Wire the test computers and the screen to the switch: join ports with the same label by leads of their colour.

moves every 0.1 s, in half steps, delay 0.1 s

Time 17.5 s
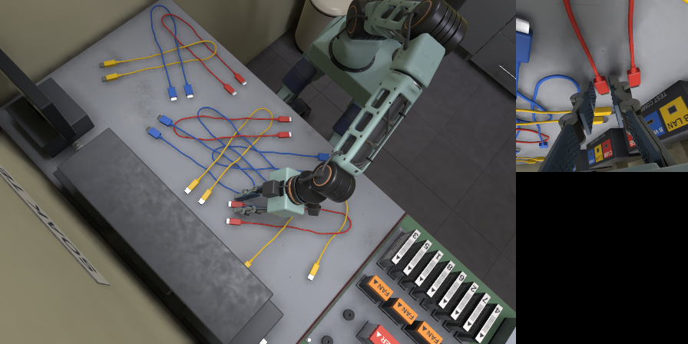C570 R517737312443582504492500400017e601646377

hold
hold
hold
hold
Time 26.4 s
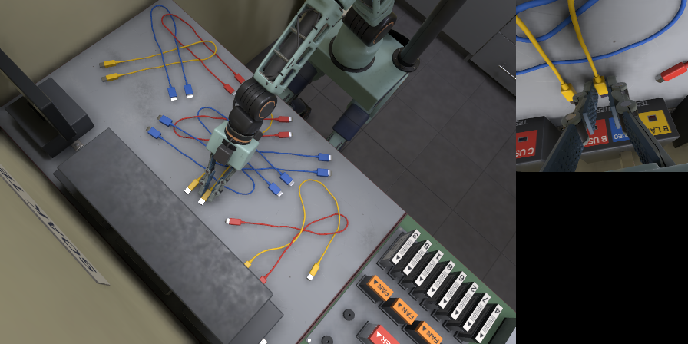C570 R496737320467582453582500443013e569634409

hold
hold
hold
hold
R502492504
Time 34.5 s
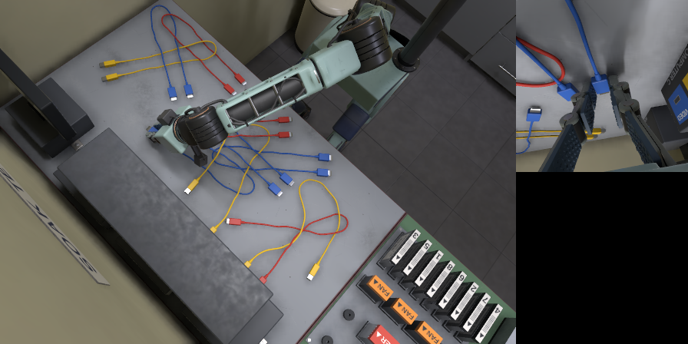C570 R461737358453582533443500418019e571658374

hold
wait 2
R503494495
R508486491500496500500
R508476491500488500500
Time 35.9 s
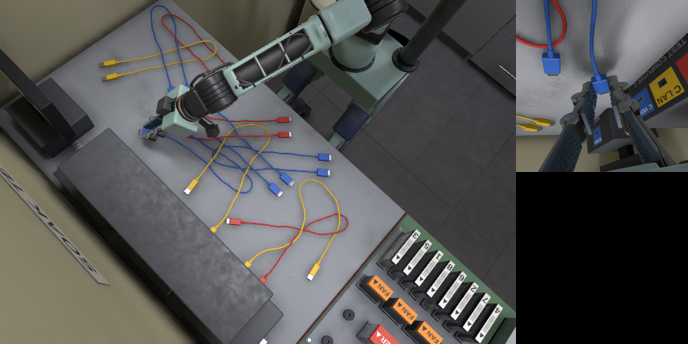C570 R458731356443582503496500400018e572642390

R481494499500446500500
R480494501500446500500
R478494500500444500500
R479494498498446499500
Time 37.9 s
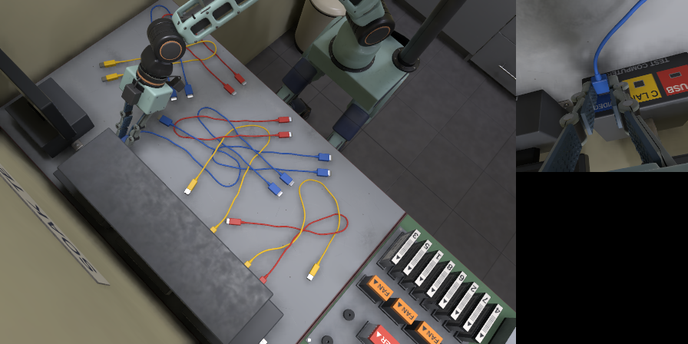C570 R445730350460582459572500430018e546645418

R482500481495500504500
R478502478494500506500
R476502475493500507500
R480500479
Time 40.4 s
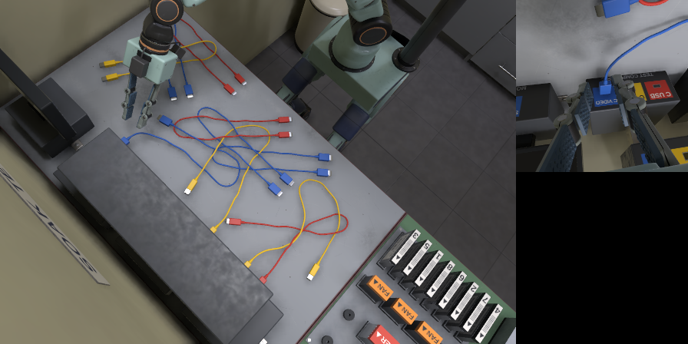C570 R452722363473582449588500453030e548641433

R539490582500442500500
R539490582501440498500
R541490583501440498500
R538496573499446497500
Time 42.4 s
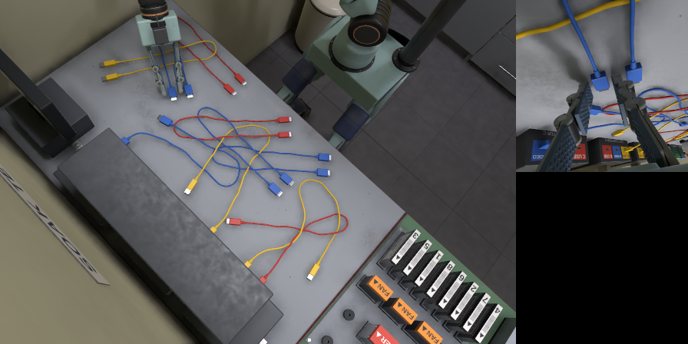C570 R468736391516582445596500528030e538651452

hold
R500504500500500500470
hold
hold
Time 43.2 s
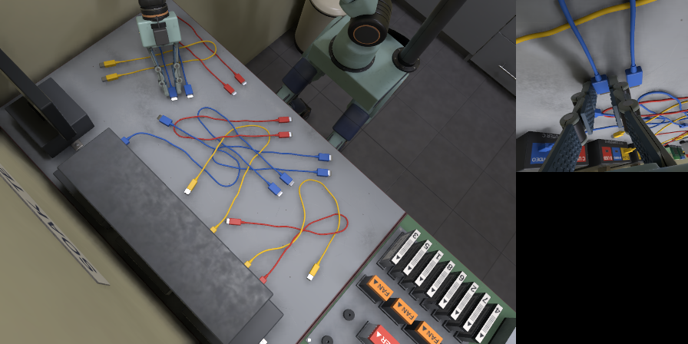C570 R469737391517582445596499528018e537652452

hold
R497492505502502501500
R494480513502504501500
R491460525500508500500
R483450529498512499500
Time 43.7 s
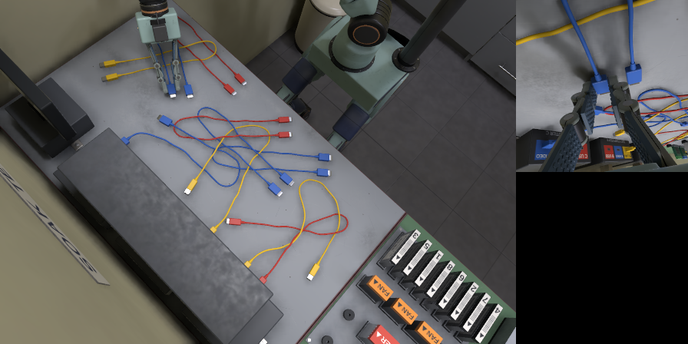C570 R468734393515582445597500526018e538651453

R464452522498524499500
R446466505500536500500
R427480490500546500500
R414488481499556502500
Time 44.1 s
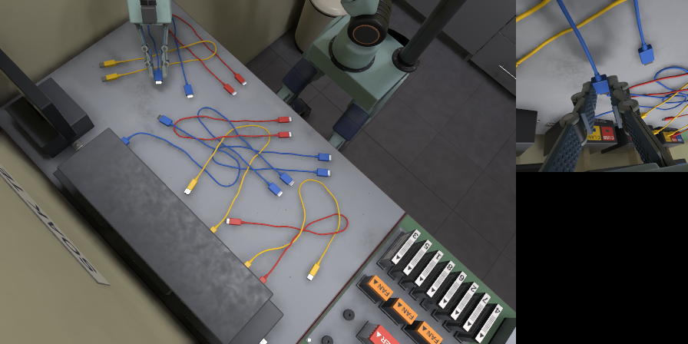C570 R459725396504582443600499505018e540648453

R410492476499560502500
R410492476501560503500
R410494476501560503500
R410494476499560502500
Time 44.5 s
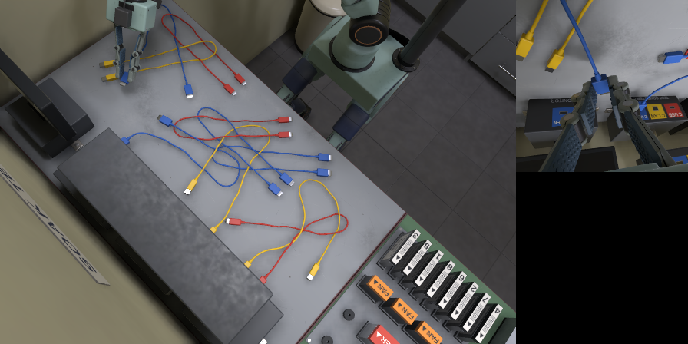C570 R437723391476582448590499457018e538649444

R417504476499552502500
R427516473501542503500
R442528471501528503500
R460530473501514503500
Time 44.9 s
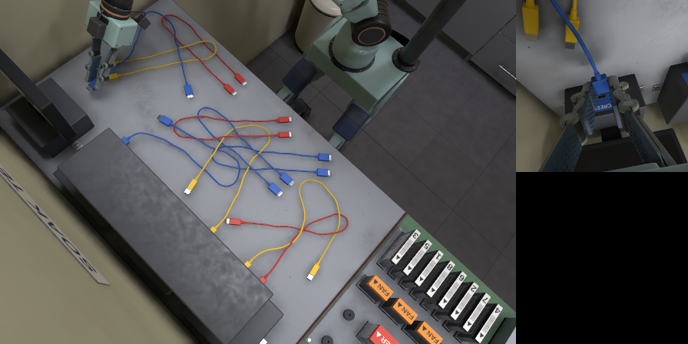C570 R421726385461582458573500431018e533654434

R474524481
R487512487
R494504494500500500500
hold
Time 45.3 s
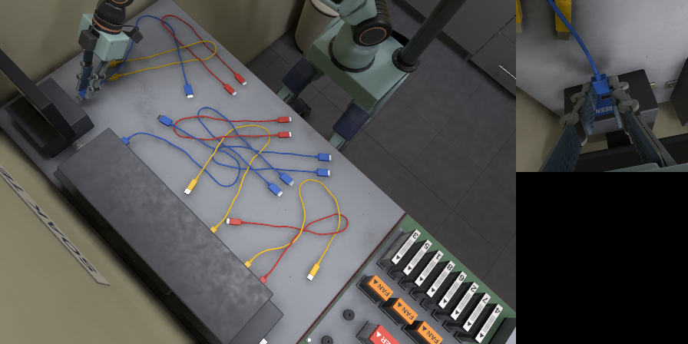C570 R417729382459582459571500430018e531658432

hold
hold
R494500494501500498500
R488500489502500497500
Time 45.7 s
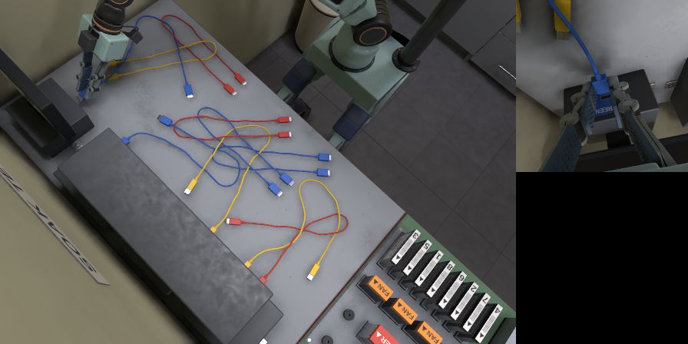C570 R417730382460582459571500430018e530658431

R486502488
R489500491
R491500489
R491500489
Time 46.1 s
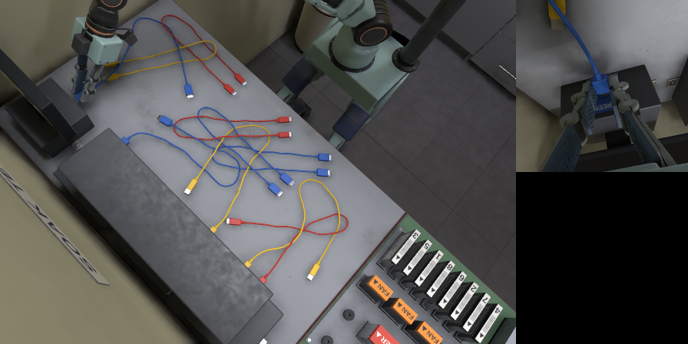C570 R415730380461583460571500430018e527663429

R487500487499500502500
R483500482497500505500
R480500479494500506500
R479500477494500506500
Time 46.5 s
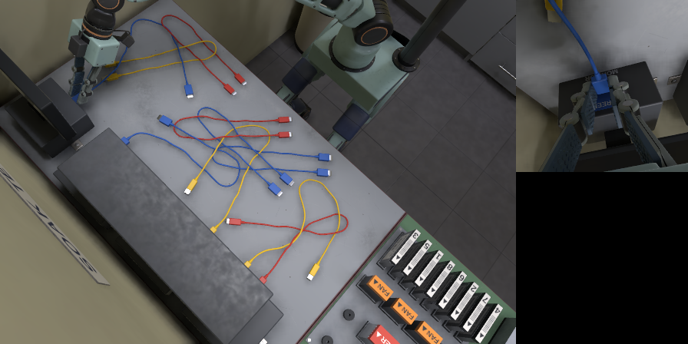C570 R413730379461583460571500430018e525666427

hold
hold
R487500484497500505500
R491500489
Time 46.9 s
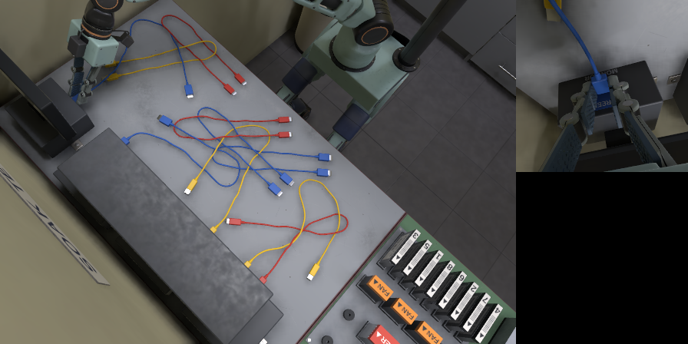C570 R413730379461583460571500430018e525667427

R494500494498500503500
R498500496499500502500
R498500496
hold
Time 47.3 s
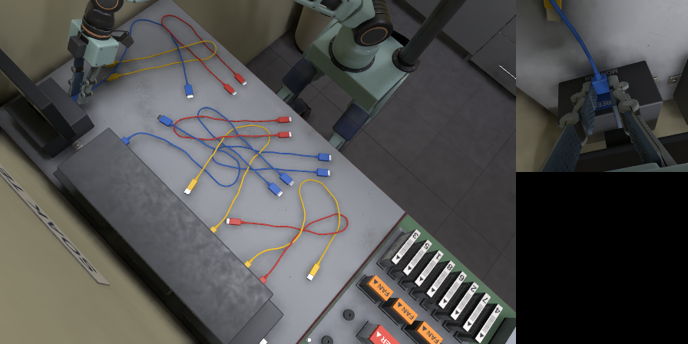C570 R413730379461583460571500430018e526666427

hold
R500500500500500500500
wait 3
R500500500500500500511
hold
hold
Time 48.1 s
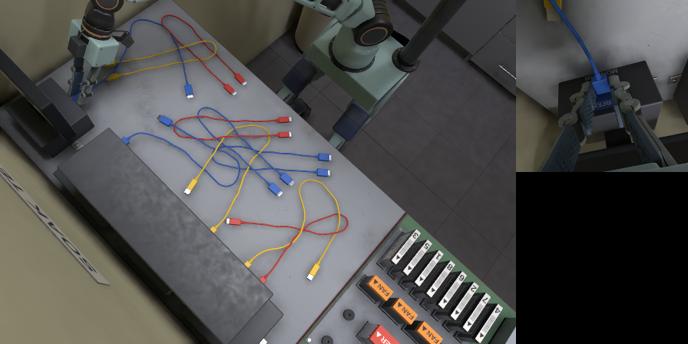C570 R413730379461583460571500430025e526666427

hold
R502498501
R503492502
R512482508500496500500
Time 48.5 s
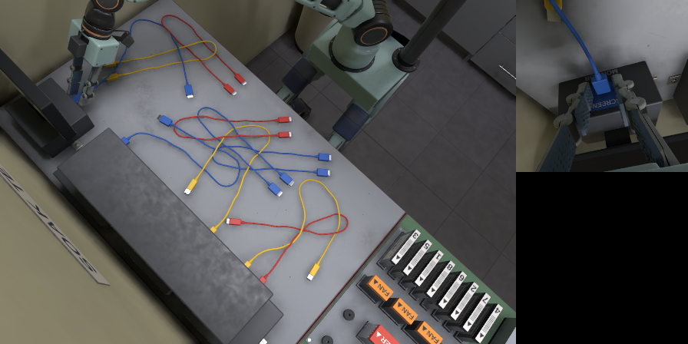C570 R413729379461583460571500430030e526666427

R529472514500490500500
R550470522500480500496
R573476520500466500500
R590484519500456500500
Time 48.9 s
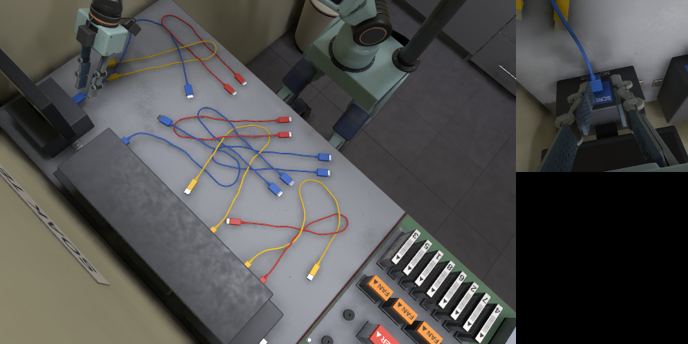C570 R424723382467583455581500441026e532656434

R600490519500450500500
R605492519501446498500
R606494518499444497500
R606494518499444497500
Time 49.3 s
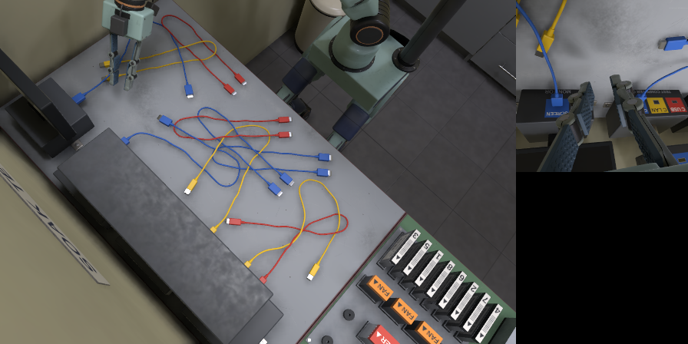C570 R443722386483583446596501471026e538649442

R605494519501444498500
R606494518501444498500
R606494518499444497500
R605494519499446497500
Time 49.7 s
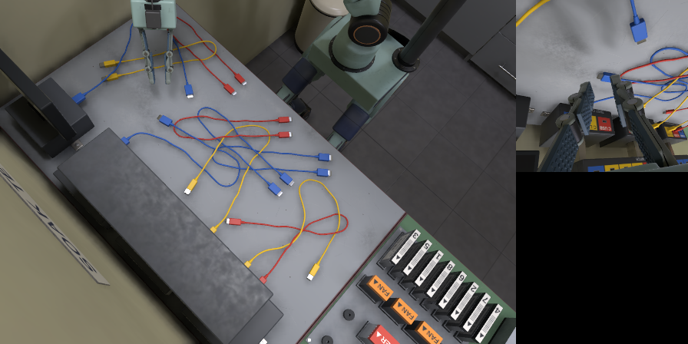C570 R466720390506583444599501512026e545644449

R604494521499446497500
R604494521499444497500
R605494519501444498500
R600498516501448498500
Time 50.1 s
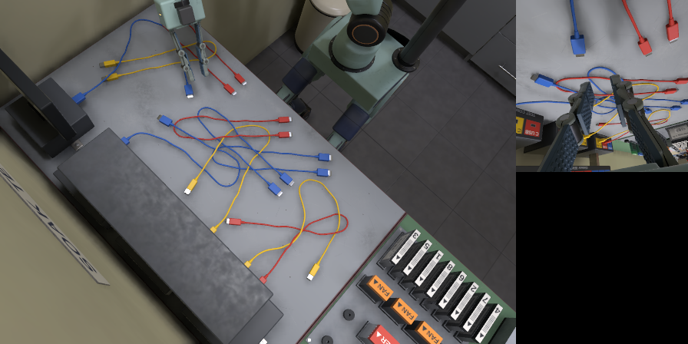C570 R489719394528582450587501550026e551640452

R584506510501458498500
R566514506501468496500
R542516499501482498500
R521514494501492498500
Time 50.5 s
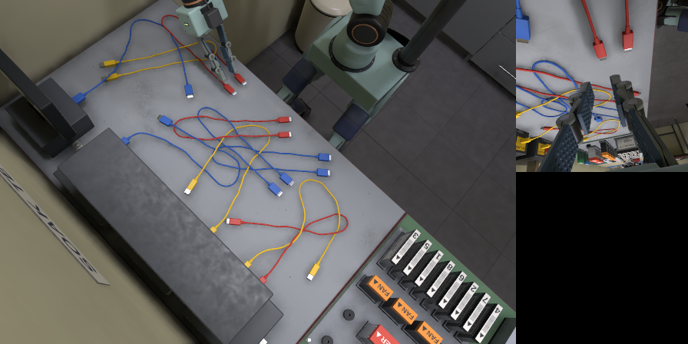C570 R506721396541582460569501572026e557636451

hold
hold
hold
R500502500
R499506502
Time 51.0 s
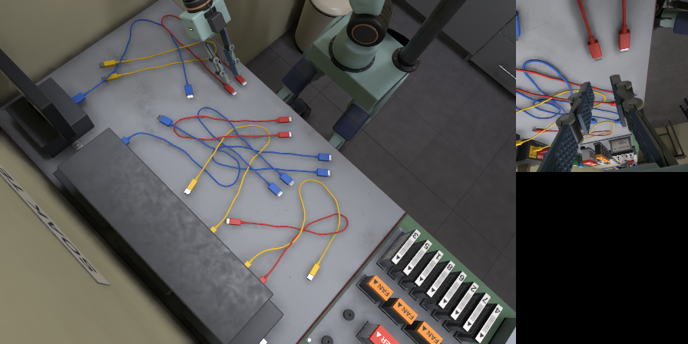C570 R507721395542582461568500573026e556636451

R498518503500502500500
R495534504500504500500
R495550504
R498554503500502500500
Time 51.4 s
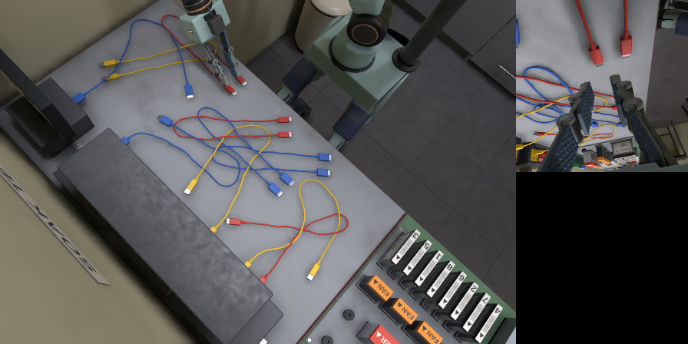C570 R506725396541582460569500572026e555637451

R499546502
R499536502
R499524502
R500514500
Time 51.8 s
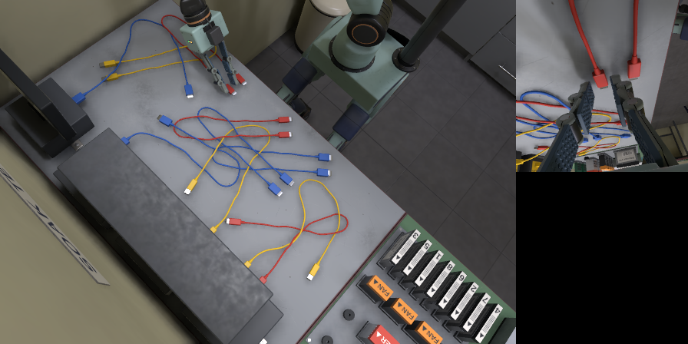C570 R506735396541582460570500572026e551640452

hold
R500504500500500500474
hold
hold
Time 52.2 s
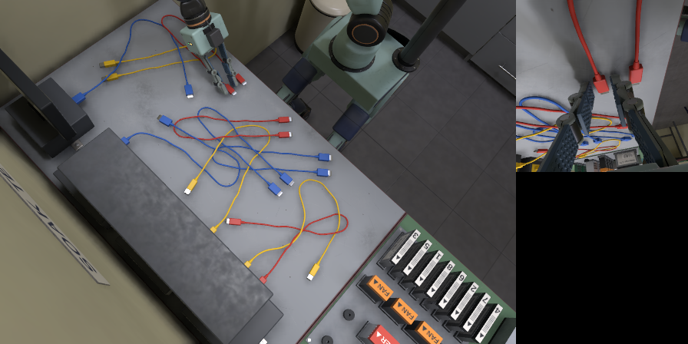C570 R506737396541582460570500572025e550640452

hold
hold
hold
hold
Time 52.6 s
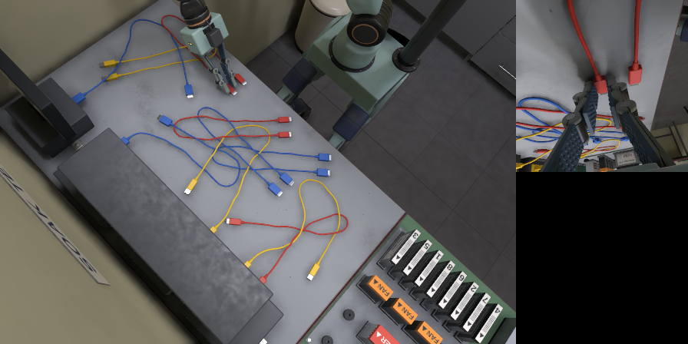C570 R506737397542582460570499572014e550640452

hold
R493494503499502502500
R490482508499504502500
R483464515500508500500
R474454517501512498500
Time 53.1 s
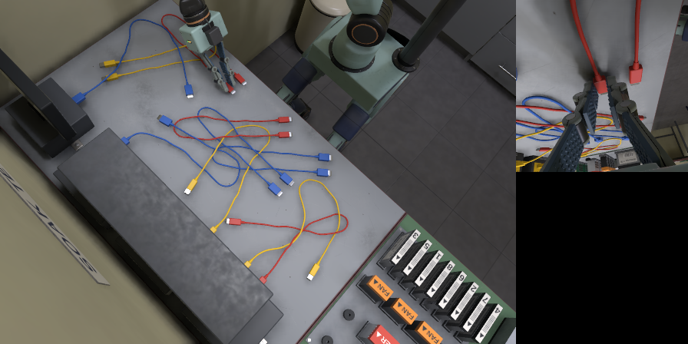C570 R505735397540582459571500571014e551640453

R470456502501520498500
R467464478500530500500
R464478452500542500500
R463490432498550499500
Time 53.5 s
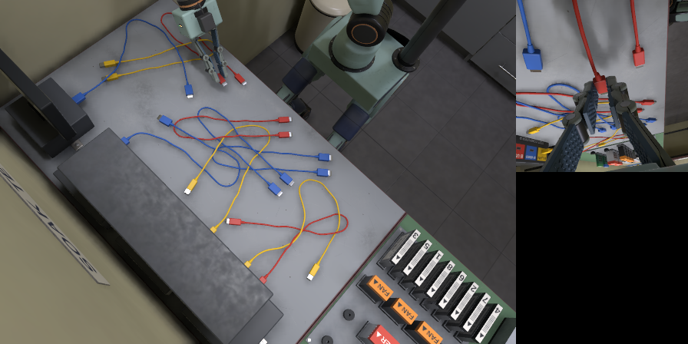C570 R499726397534582454581500559014e554638452

R463494422497554501500
R461494421499556502500
R461494421499556502500
R462496420499556502500
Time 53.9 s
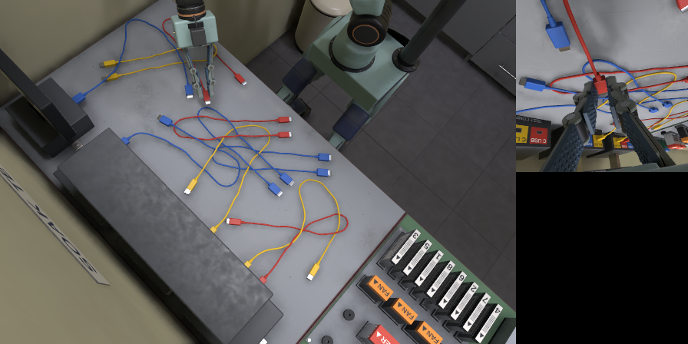C570 R490724381514582444597499523014e558635447

R462494420499558502500
R462494420501558503500
R461494421500556500500
R461496421500554500500
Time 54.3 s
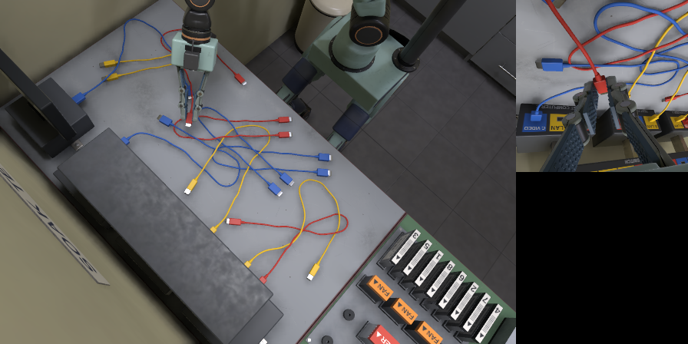C570 R482724364489582444598500481014e562632439

R462496424501556503500
R463498425501554503500
R463506430499544502500
R464518435499534502500
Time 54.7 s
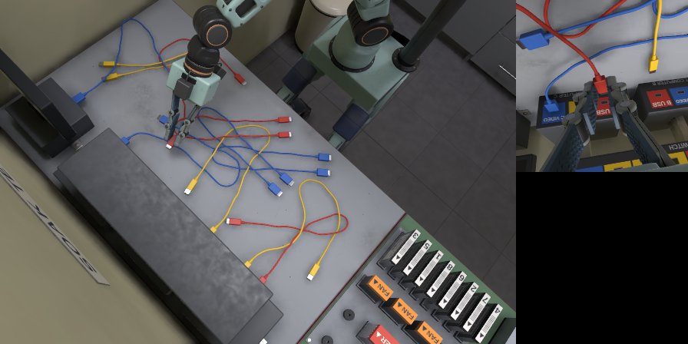C570 R474723348468582453583500444014e564632426

R469528453499522502500
R474530466499510502500
R480522479
R488512489
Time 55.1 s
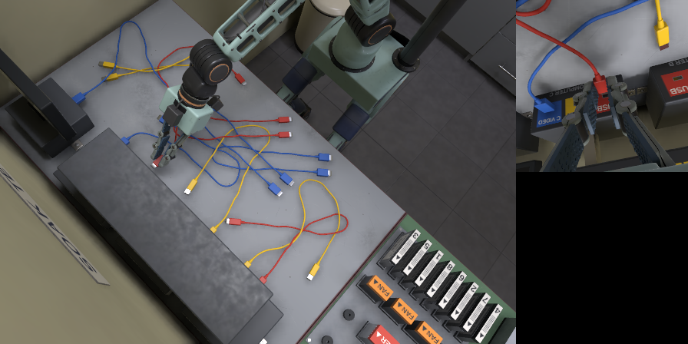C570 R467728337460582459571500430014e560637415

R495504497
hold
R500498500500502500500
hold
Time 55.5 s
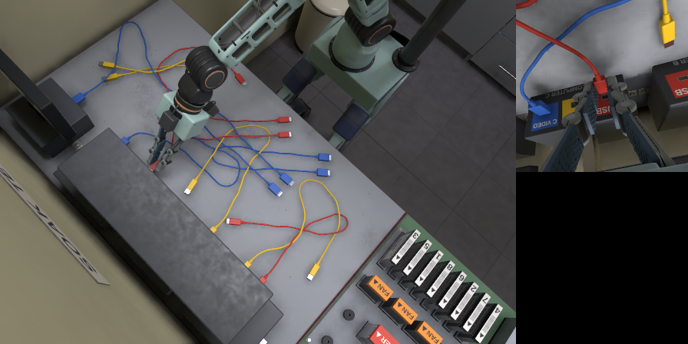C570 R465730336460582459572500430014e558638413

hold
R496500495
R492500490500498500500
R491500489
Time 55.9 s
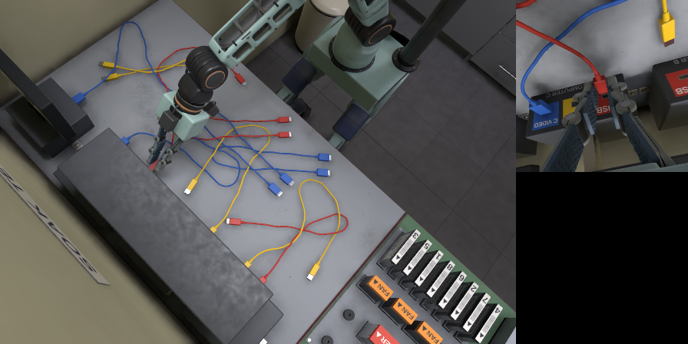C570 R465729335459582459571500429014e558638413

R491500492
R491500492
R491500489
R486500486
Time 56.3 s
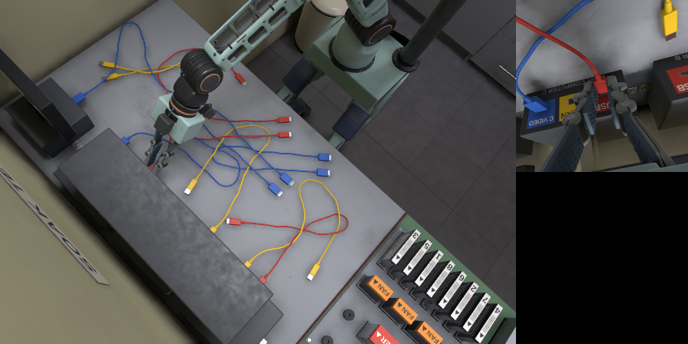C570 R463730334460582459571500430014e556640411

R482500481497500505500
R477502477494500506500
R476502474493502507500
R478500478
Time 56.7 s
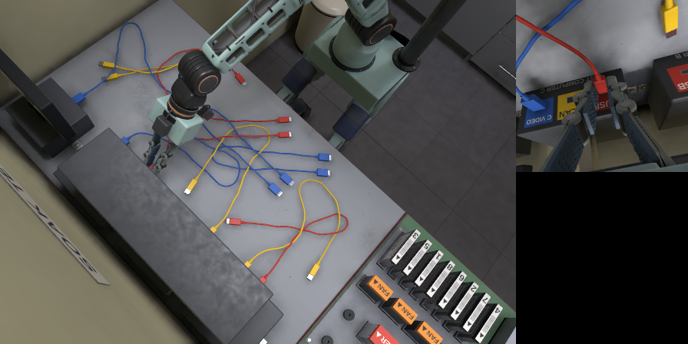C570 R462730332460582459572500430014e555641410

hold
R486500486495500504500
R491500492
R494500494498500503500
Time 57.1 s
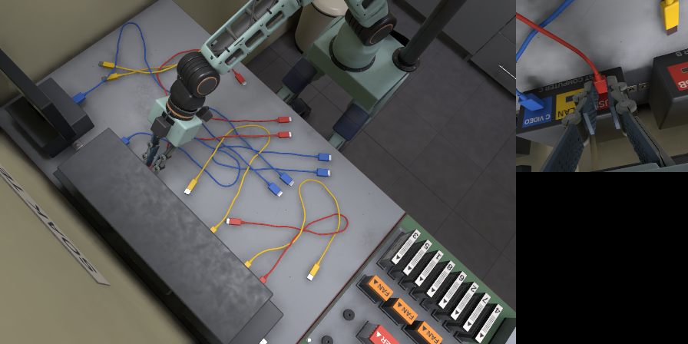C570 R461730332460582459571500430014e555641410

R497500498499500502500
R498500499
hold
R498500499500500500500
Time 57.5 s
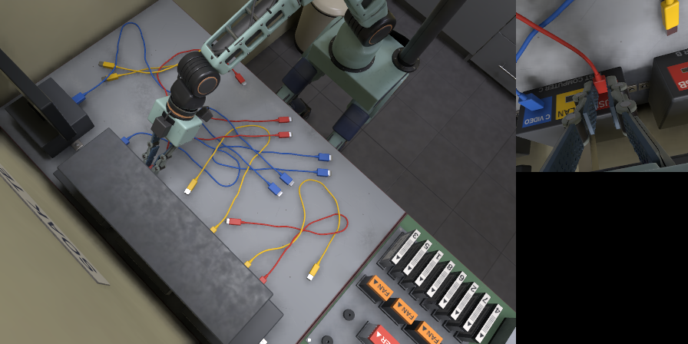C570 R461730332460582459571500430014e555641410

hold
hold
R498500499499500502511
hold
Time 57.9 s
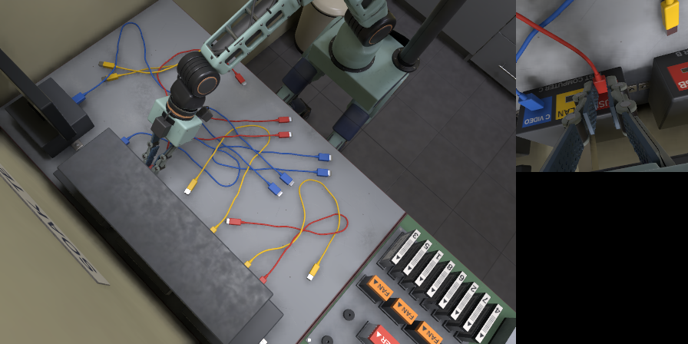C570 R461730332460582459571500430014e555641410

hold
hold
R502500501
R505492503
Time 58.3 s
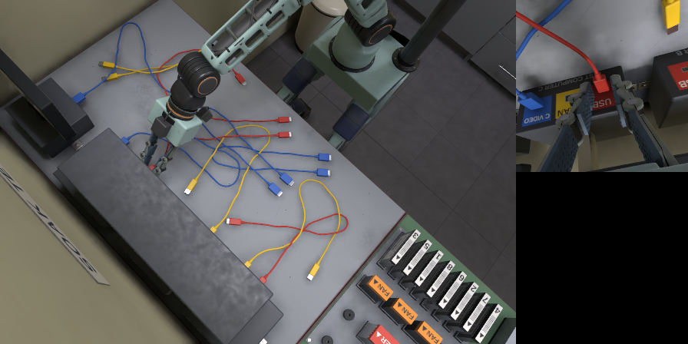C570 R461730332459581459571500430026e555641410

R509484508501498498500
R521476516501490498500
R534470521500478500500
R547476524500464500500
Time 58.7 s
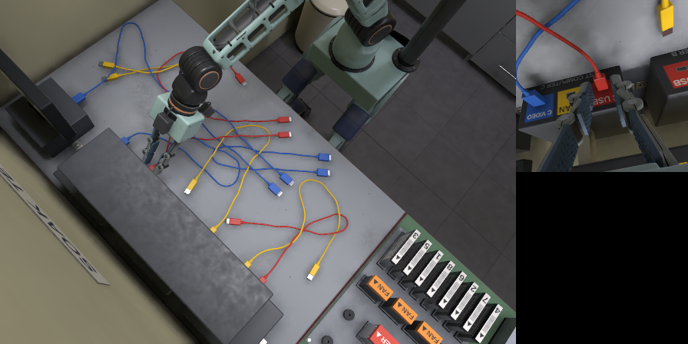C570 R464727334461582458574500432026e557639413

R555486522500452500500
R560492521500444500500
R564494519500442500500
R564496519501440498500
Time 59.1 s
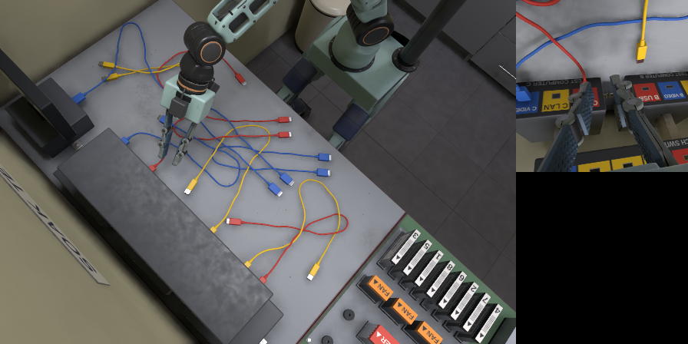C570 R475723339476582447592501460026e557635426

R564498519501440498500
R563496520501440498500
R565496522501440498500
R565496522501440498500
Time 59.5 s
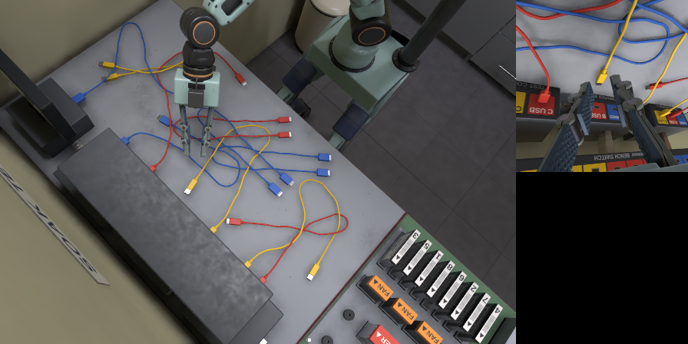C570 R489721343501582443600501503026e555636434

R565498522501440498500
R564496523501440498500
R563496520501440498500
R562496522500442500500
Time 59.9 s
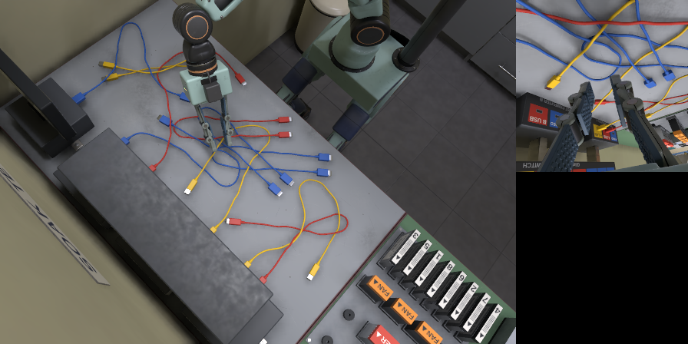C570 R503720348526582449589500546026e551638436

R562496522500442500500
R564496523501440498500
R562498522501440498500
R563496520501442498500
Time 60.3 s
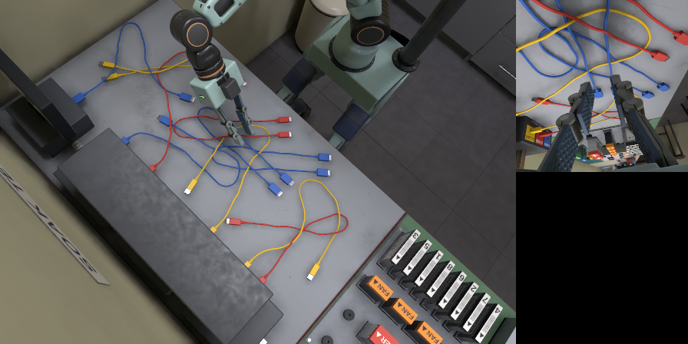C570 R517719353545582465560501580026e548641435

R562496522501442498500
R560496521502442501500
R562496522502442501500
R557504519501452498500e498504489
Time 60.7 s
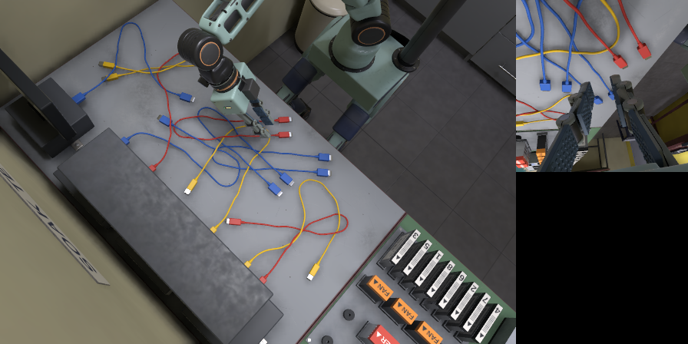C570 R532718358556582491515500599026e547642431

R549514516501462498500e497504493
R536518512501478498500
R524516504500490500500
R511510502
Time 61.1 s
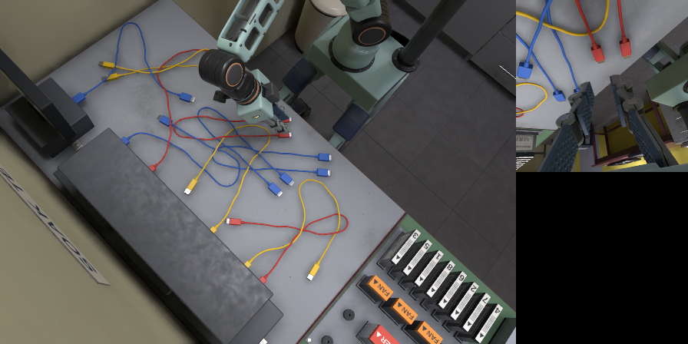C570 R541720361557582505491500600026e547642430

hold
hold
hold
R500514500
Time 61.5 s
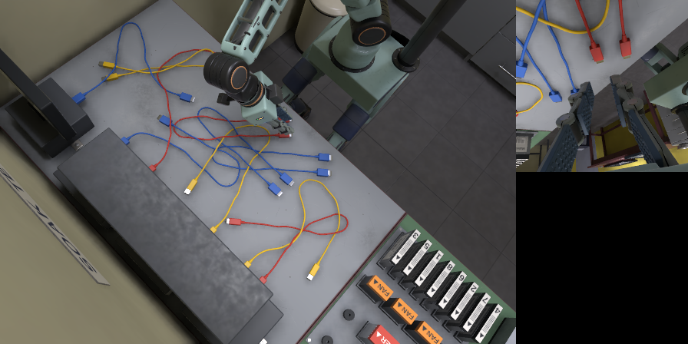C570 R543722361557582506490500599026e547642430

R500530500
R500546500
R502554501500498500500
R502550501
